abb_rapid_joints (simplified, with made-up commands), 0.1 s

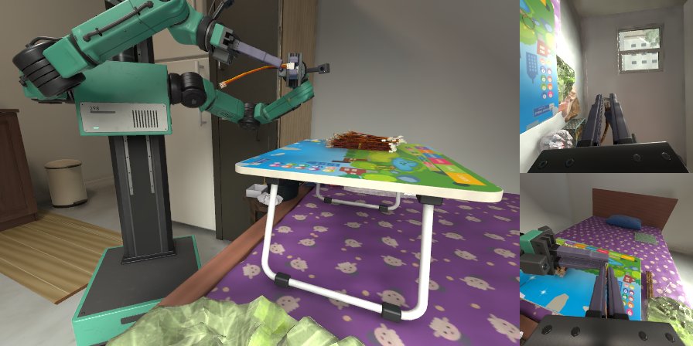R joints 89 -17 -59 64 -126 53 18, 445 346 944, 46 80 -38, 87 -50 0, 2. L joints -43 59 63 105 -45 48 33, 454 382 938, 88 -47 -9, 9 -2 100, 12. Torso joints 493. Camera 962 119 835, -91 33 -23, 34 94 0
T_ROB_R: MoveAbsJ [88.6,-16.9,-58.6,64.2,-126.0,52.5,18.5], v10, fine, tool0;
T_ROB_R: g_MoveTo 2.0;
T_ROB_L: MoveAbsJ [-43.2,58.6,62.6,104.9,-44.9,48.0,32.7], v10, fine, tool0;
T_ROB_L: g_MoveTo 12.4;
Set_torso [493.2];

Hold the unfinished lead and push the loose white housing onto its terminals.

T_ROB_R: MoveAbsJ [88.6,-17.1,-58.6,63.8,-125.8,52.3,18.1], v20, fine, tool0;
T_ROB_R: g_MoveTo 0.0;
T_ROB_L: MoveAbsJ [-43.1,58.7,62.4,105.0,-44.8,48.0,32.6], v20, fine, tool0;
T_ROB_L: g_MoveTo 8.3;
